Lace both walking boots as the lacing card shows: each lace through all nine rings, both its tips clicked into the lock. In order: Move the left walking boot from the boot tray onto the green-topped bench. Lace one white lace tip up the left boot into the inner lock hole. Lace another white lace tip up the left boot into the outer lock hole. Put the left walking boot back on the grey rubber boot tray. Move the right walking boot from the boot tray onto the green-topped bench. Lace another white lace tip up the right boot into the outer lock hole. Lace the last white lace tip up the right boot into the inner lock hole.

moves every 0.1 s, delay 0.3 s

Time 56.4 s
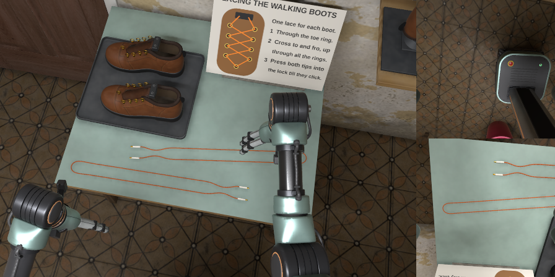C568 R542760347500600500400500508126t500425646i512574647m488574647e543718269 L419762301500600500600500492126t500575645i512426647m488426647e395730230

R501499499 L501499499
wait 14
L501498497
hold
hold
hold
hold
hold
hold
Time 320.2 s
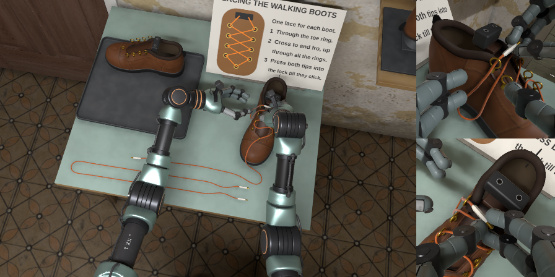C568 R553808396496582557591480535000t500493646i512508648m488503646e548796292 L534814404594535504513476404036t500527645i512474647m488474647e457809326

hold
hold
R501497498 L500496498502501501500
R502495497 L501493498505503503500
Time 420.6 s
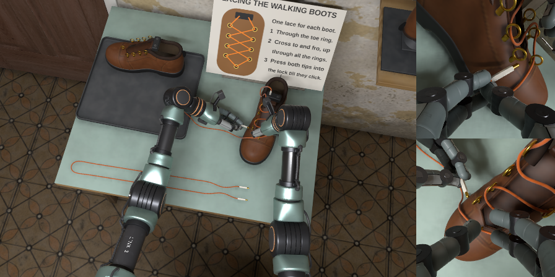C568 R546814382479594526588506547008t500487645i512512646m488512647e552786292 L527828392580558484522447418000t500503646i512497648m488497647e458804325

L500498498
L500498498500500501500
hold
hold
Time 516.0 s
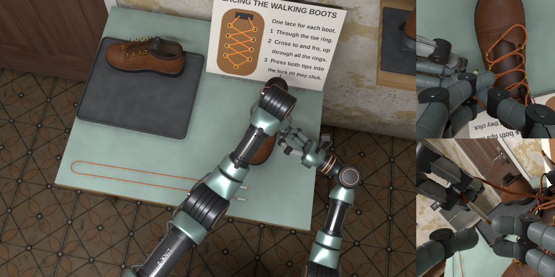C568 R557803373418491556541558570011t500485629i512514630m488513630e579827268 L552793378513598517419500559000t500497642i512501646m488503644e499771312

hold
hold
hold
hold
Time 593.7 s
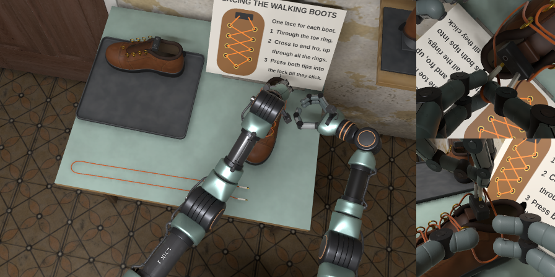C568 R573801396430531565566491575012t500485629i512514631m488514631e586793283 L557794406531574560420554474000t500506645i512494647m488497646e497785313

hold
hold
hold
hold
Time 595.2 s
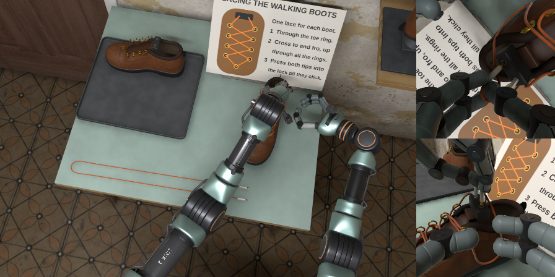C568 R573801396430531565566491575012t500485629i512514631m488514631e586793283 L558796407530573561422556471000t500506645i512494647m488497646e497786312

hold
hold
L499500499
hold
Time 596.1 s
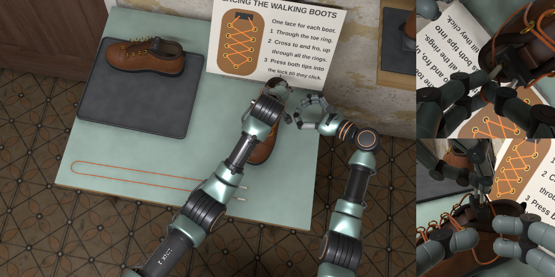C568 R573801396430531565566491575012t500485629i512514631m488514631e586793283 L558797407530573561422556471000t500505645i512494647m488497646e497787312

L499502499t500487493i500514493m500507496
L499503499t500486492i500515493m500508496
L499503499
L499503499t500485491i500516492m500509495
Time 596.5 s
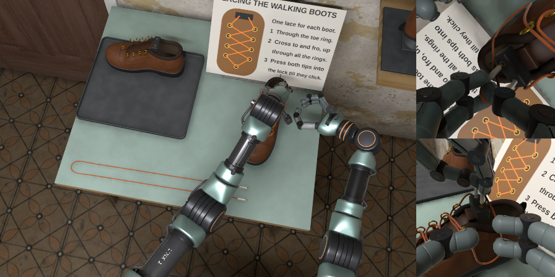C568 R573801396430531565566491575012t500485629i512514631m488514631e586793283 L558797407530573561422556471000t500503644i512494647m488500645e497787312

Lt500485491
Lt500484491i500517492m500510495
Lt500483491
Lt500483490i500518491m500511494
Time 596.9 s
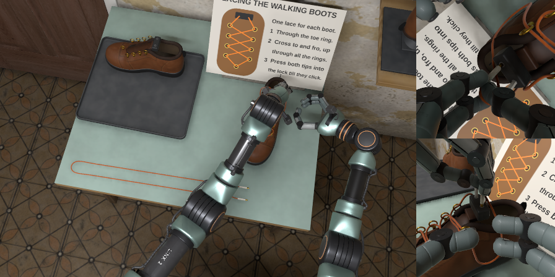C568 R573801396430531565566491575012t500485629i512514631m488514631e586792283 L558797407530573561422556472000t500503644i512494647m488500644e497787312

hold
Lt500482489i500520490m500512494
hold
Lt500481488i500521489m500513493
Lt500480487
Lt500480487i500522488m500514492
Lt500480487
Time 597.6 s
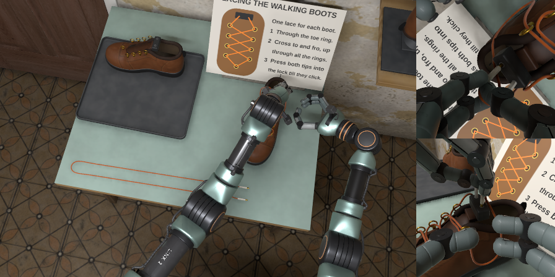C568 R573801396430531565566491575012t500485629i512514631m488514631e586792283 L558797407530573561422556472000t500502644i512494647m488501644e497787312

Lt500480486i500523487m500513492
Lt500479486i500524487
Lt500479485m500512492
Lm500512493
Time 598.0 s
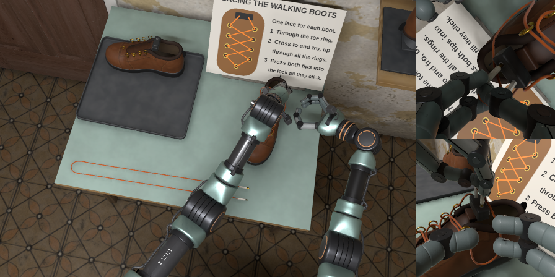C568 R573801396430531565566491575012t500485629i512514631m488514631e586792283 L558797407530573561422556472000t500500643i512494647m488504643e497787312

hold
Lt500479486
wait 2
L499503499
L499504499
L499505499
L499506499
L499507500
L499509500
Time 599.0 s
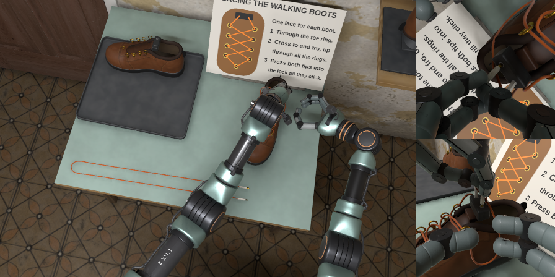C568 R573801395430531565566491575012t500485629i512514631m488514631e586792283 L558798407530573562422556472000t500499642i512494647m488505642e497788312

L499509500
R499499499 L498510499
L498511499
L498512500
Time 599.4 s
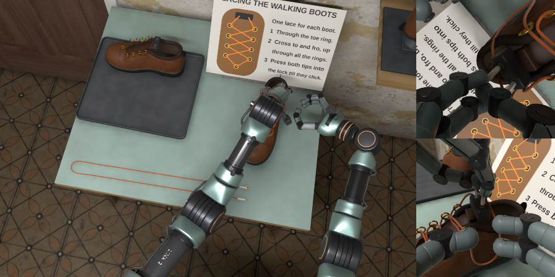C568 R573801395430531565566491575012t500485629i512514631m488514631e586792283 L558798407530572562422556472000t500499642i512494647m488505642e497788312

L499510501
L499509500
hold
hold
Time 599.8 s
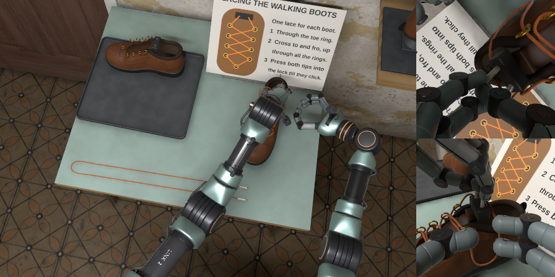C568 R573801395430531565566491575012t500485629i512514631m488514631e586792283 L557799407530572562422556472000t500498642i512493647m488505642e497789312

hold
hold
L498508500
L499506500
L499504500
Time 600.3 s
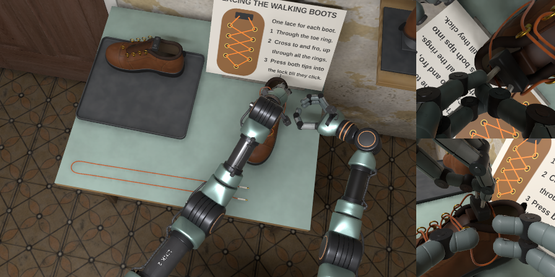C568 R573800395430531565566491575012t500485629i512514631m488514631e586792283 L557800407530572562422557472000t500498642i512493647m488505642e497789312

L499502499
L499500499
L499498499
hold
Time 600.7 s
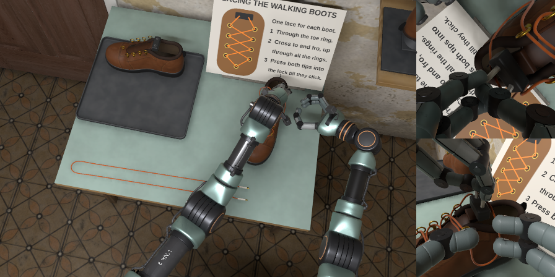C568 R573801396430531565566491575012t500485629i512514631m488514631e586792283 L557799407530573562422556472000t500498642i512493647m488505642e497789312

L499498499i500525486
hold
hold
hold
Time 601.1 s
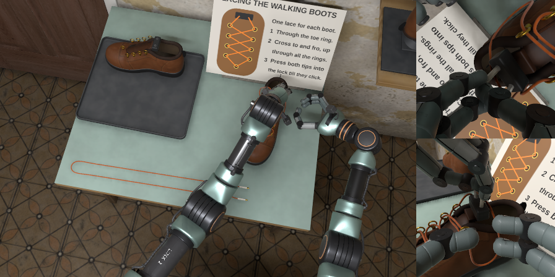C568 R573801396430531565566491575012t500485629i512514631m488514631e586792283 L557799407530573561422555471000t500499642i512494647m488505642e497788312

hold
L499497499
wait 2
Lt500482488i500523488m500510494
Lt500487492i500519491m500506497
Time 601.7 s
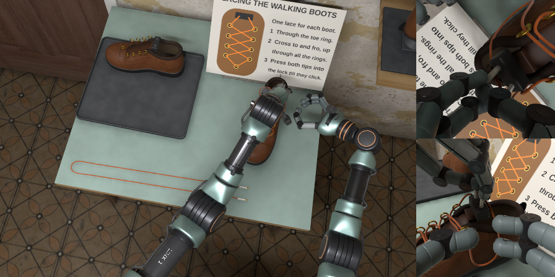C568 R573801396430531565566491575012t500485629i512514631m488514631e586792283 L558799407530573561422555471000t500499642i512494647m488505642e497788312

Lt500490494i500516493m500503498
Lt500492496i500514494m500501500
Lt500494497i500512495m500501500
Lt500495497i500511495m500499500
Lt500495497m500499500
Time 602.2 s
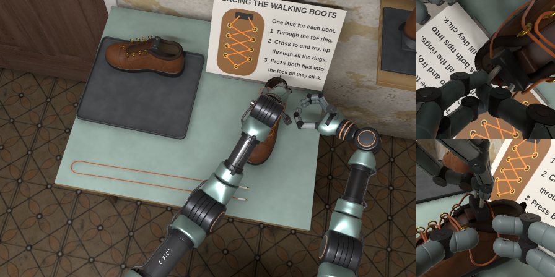C568 R573801396430531565566491575012t500485629i512514631m488514631e586793283 L558799407530573561422555471000t500499643i512495647m488505643e497788312

Lt500495498i500510496
Lt500496498m500498501
Lt500499499i500506497m500495502
Lt500506501i500500498m500490503
Lt500511502i500495499m500486504
Lt500512502i500495499m500484504
Lt500513503i500495500m500481505
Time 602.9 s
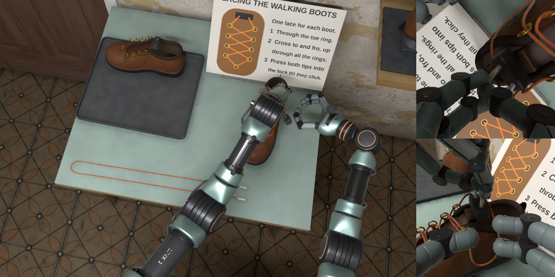C568 R573801396430531565566491575012t500485629i512514631m488514631e586792283 L558799407530573561422556471000t500501643i512495647m488504643e497788312

Lt500514504m500484505
Lt500516505i500498500m500485506
Lt500517506i500499500
R500498495 L499498497t500507503i500501500
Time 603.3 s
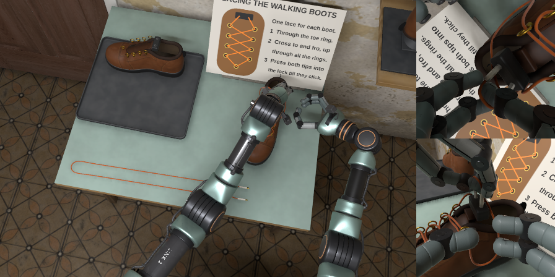C568 R573801396430531565566491575012t500485629i512514631m488514631e586792283 L557799407530573561422555471000t500503641i512489646m488504640e497788312

R501497491 L497496495t500499500
R503495484 L495494492t500496499
R504493479 L493492489t500500499i500496500m500495500
R505492476 L490492487t500509499i500488500m500488500
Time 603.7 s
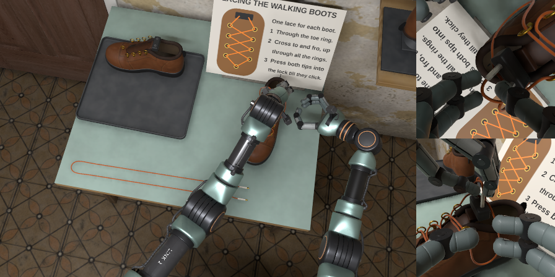C568 R573801395430531565566491575012t500485629i512514631m488514631e586793283 L557798407530573561422556471011t500517647i512488646m488490646e497788312

R505491475500499500500 L488492486i500489500
R505491475 L487492487
R506491475 L488489488499501499500
R505493478 L490486490497502499500
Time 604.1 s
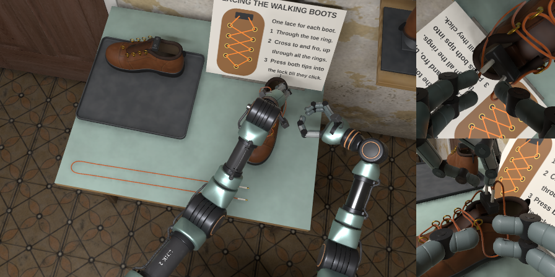C568 R575798385431531565566491575012t500485629i512514631m488514631e588807278 L553795402530573561422556472024t500522645i512480646m488481647e498794310

R503494482 L492485493496503499500
R501496489 L495488496497502499500
R500497494 L496493497498501499500
L498496498499501499500
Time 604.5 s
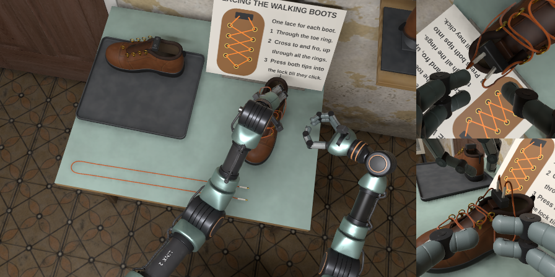C568 R577795377430531565566491575012t500485629i512514631m488514631e590812274 L550791399532574559422556472030t500524645i512477647m488477647e497796310

R500499499
R500499499
L499499499
hold
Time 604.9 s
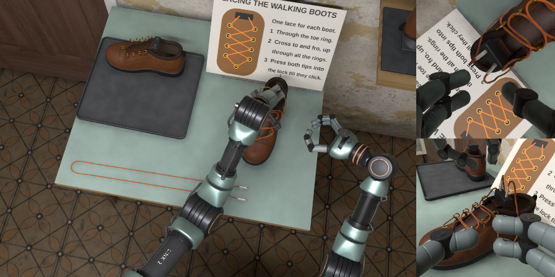C568 R578794375430531564565491575012t500485629i512514631m488514631e591814273 L549789398534575556422556472030t500524645i512477647m488477647e496793312

hold
hold
R500499500
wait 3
R499497499 L499497499
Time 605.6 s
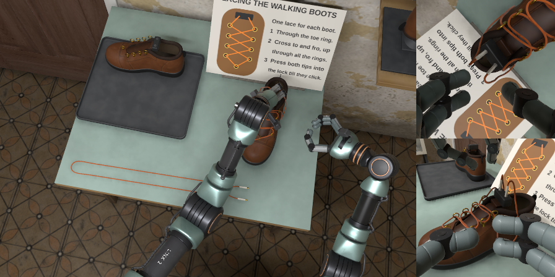C568 R578795375430531564565491575012t500485629i512514631m488514631e591813273 L549789398534576556422556472030t500524645i512477647m488477647e496793312

R499491499e500490501 L499491499e499489501
R499482499e500481501 L499482499e499481501
R499477499e499476501 L499477499e499476501
R499480498e499479501 L499480498e499479501
R499486499e500485501 L499486499e499484501
hold
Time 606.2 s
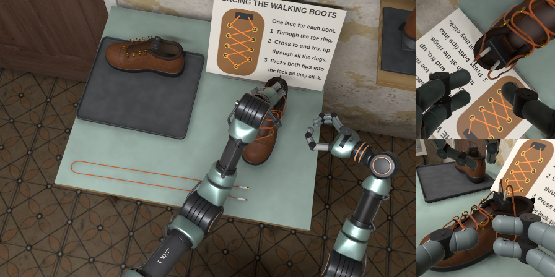C568 R578791376430531564565491575012t500485629i512514631m488514631e591810273 L549785398534576556422556472030t500524645i512477647m488477647e496790312

hold
hold
hold
hold
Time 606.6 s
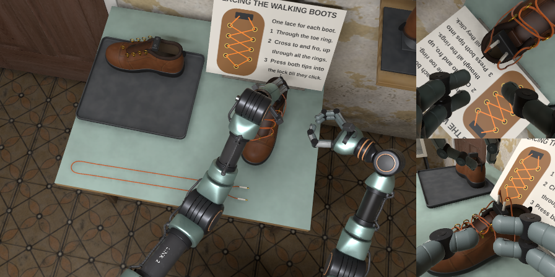C568 R578785375430531564565491575012t500485629i512514631m488514631e591804273 L549779398534576556422556472030t500524645i512477647m488477647e495784312

B500502498
B498511489
B496525475
B495539459
